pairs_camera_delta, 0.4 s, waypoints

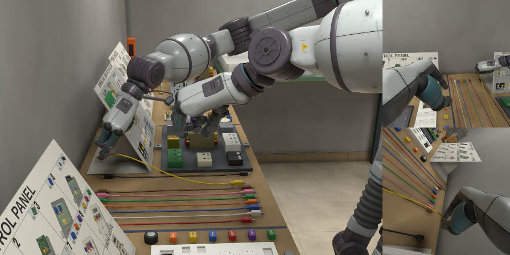R -239 66 1229, -47 79 39, -22 32 -92, 0, tips 21 45 153, 24 72 156, 9 56 79. L 8 8 918, -11 63 77, 98 -7 20, 12, tips 21 -35 153, 23 -80 155, 8 -55 93. Base. Camera 582, 0 -94 -34

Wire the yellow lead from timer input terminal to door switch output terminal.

R: position x=+21 y=-66 z=-14 rotation rx=-3.8 ry=+15.1 rz=-8.2 thumb thumb_x=+2 thumb_y=+11 thumb_z=-3 index index_x=+2 index_y=-12 index_z=-3 middle middle_x=+0 middle_y=+0 middle_z=+0 | L: position x=-1 y=+7 z=+36 rotation rx=-0.2 ry=+0.0 rz=+0.4 grip=-1 thumb thumb_x=+0 thumb_y=+0 thumb_z=+0 index index_x=+1 index_y=-1 index_z=+0 middle middle_x=+0 middle_y=+1 middle_z=+0
